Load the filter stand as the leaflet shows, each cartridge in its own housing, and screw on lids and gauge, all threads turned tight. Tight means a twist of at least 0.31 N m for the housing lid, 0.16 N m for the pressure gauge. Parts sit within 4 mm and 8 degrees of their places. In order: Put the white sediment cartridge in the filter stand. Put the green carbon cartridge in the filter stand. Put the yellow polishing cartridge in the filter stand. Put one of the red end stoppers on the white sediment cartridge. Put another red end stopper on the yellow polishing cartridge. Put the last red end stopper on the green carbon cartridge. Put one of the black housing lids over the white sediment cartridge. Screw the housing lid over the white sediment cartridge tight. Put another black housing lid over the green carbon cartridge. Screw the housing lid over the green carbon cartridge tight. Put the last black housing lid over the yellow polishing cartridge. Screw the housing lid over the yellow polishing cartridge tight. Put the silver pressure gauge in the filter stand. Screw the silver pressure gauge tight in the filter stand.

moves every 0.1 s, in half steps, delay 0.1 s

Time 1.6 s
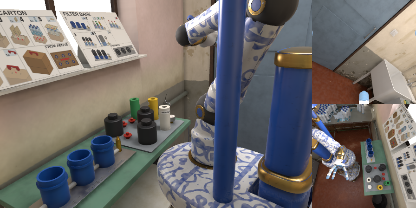C519 R563515498560507579578475443142t500418647i571541647m429541647e561494377

hold
Rt500506500i495497500m505497500
R500500500502500502500t500512500i490494500m510494500
Rt500511500i490494500m510494500
Rt500509499i491495499m509495499
Rt500506500i491495500m509495500
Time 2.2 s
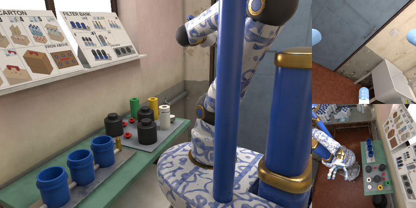C519 R563515498560507579578476443123t500430647i560535647m440535647e561494377

Rt500505500i490495500m510495500
Rt500506500i490494500m510494500
Rt500507500i492495500m508495500
Rt500508500i496498500m504498500
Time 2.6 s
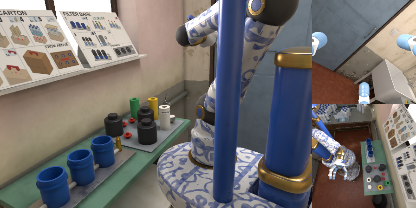C519 R563515498560507579578476443100t500438647i548528647m452528647e561494377

Rt500508500i497498500m503498500 B500498501
Rt500498500i497498500m503498500 B503489504
Rt500506500i485491498m515491498 B506475508
Rt500501500i500500499m500500499 B508466512
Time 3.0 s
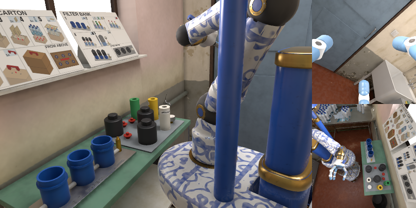C519 R564515500560507580579476443089t500443647i544525647m456525647e562494378

Rt500504500i504502500m496502500 B508467512
B506476509
hold
hold
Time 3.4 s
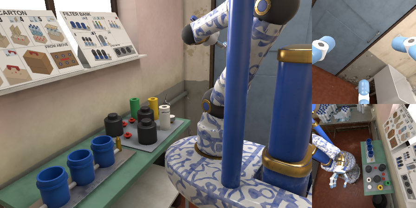C519 R568516512557507582580476446086t500448647i544525646m456525646e570494390

hold
hold
hold
hold
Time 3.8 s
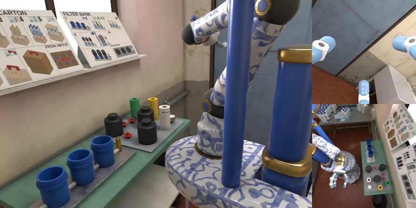C519 R568515512557507582580476446087t500448647i545526646m455525646e570494391

hold
hold
R500498500
R500486500e500486500
R500470500e500468500
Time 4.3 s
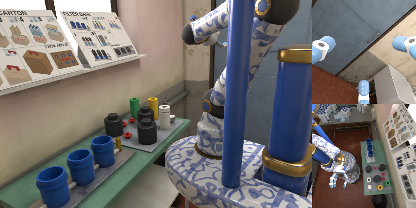C519 R568515512557507582580476446087t500448647i545526646m455525646e570494391

R500458500e500458500
R500456500e500458500
R500460500e500458500
R500476500e500470502
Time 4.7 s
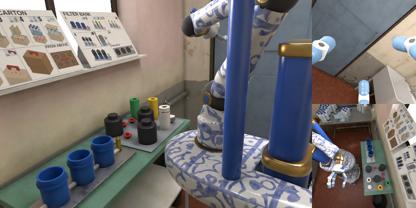C519 R568507511557507582580476446087t500448647i545526646m455525646e570486390

Re500490502
hold
hold
hold
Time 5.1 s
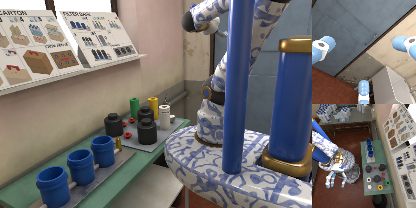C519 R568504511557507582580476446087t500448647i545526646m455525646e570482391

hold
R498500504
R491506517500494504500
R475518540497484512500e508488527
R457534567496474520500e512480547
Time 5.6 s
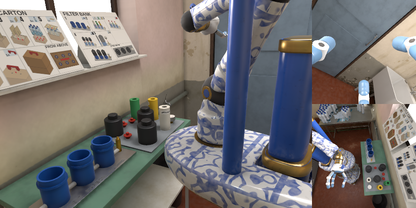C519 R567505513556508582582477447087t500448647i545526646m455525646e570482392

R435552587494466528500e511474567
R412570597487458535500e503470583
R392590598481452541500e494470596
R377608588475452542500e480472603
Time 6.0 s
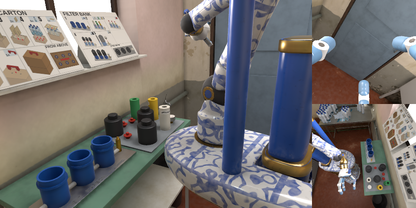C519 R553516530533522592594492468087t500448647i545526646m455525646e571476406

R368624570467454541500e460476605
R368634546457456539500e442482600
R380636519451462532500e425488586
R400630492446468524500e410496569
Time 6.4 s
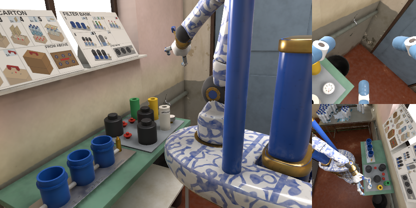C519 R525542545494548588598518497087t500448647i545526646m455525646e561471429

R424616472445476516500e402502548
R451594458447486506500e399508528
R472572452450494498500e403512510
R490550451457500491500e412516497
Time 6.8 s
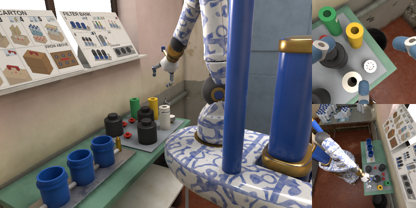C519 R507568540474575561595530503087t500448647i545526646m455525646e541471440

R501528458465504487500e425516488
R507512464475506488500e437514483
R508504473483504491500e455512484
R505502484489502493500
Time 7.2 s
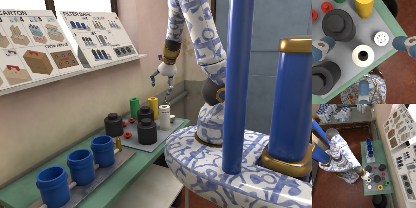C519 R507576530482590540597522494087t500448647i545526646m455525646e525474438

R502500494494502498500
hold
R500500500500500500500
hold
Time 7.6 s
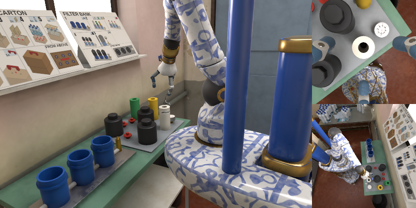C519 R508576528485592535598520492087t500448647i545526646m455525646e521475437

hold
hold
R502516498
R502534496
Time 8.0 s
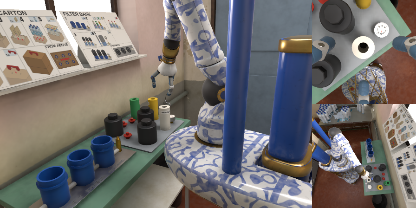C519 R508576528485592536598519492087t500448647i545526646m455525646e521475437

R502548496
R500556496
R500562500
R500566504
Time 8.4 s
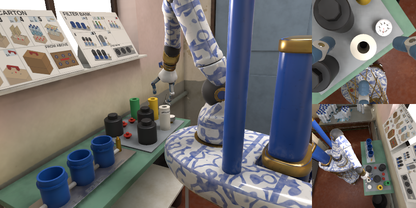C519 R508586527485592535598519492087t500448647i545526646m455525646e520476442

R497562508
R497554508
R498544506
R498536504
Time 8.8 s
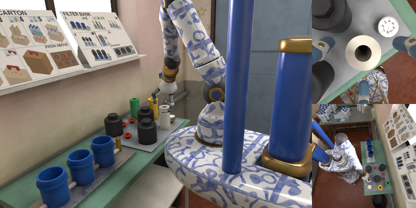C519 R507599529485592535598519492087t500448647i545526646m455525646e516480452

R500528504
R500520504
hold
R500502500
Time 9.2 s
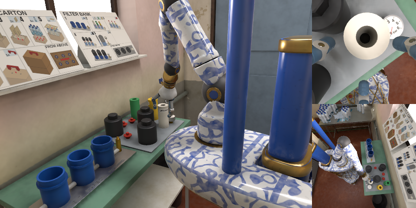C519 R507606529485592536598519491087t500448647i545526646m455525646e516483459

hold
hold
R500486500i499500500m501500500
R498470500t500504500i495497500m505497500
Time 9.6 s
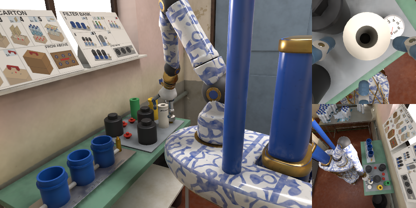C519 R507606529485592536598520492087t500448647i545526646m455525646e516483459

R498456502t500501500i499500500m501500500
R498448506
R497448512
R497454516
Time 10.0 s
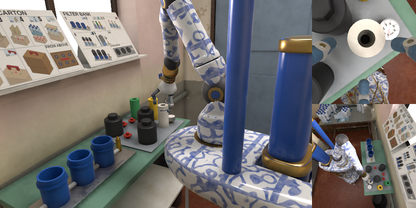C519 R507598530484592536598520492083t500450647i543525646m457525647e517480452

R496472522500502500500
R496488522
R497496514
hold
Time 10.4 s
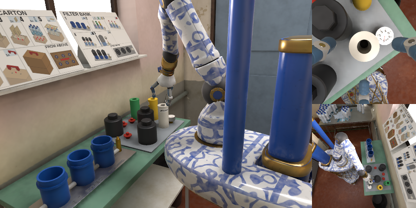C519 R506591534485592536598520491085t500449647i544525646m457525646e515480450

hold
hold
R500516504
R500534506
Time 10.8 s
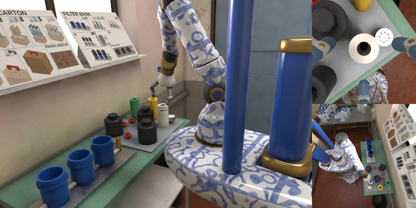C519 R506591535485592536598520491085t500449647i544525646m457525646e515480450

R497546508
R498546506e487518533
R498542506
R498536504
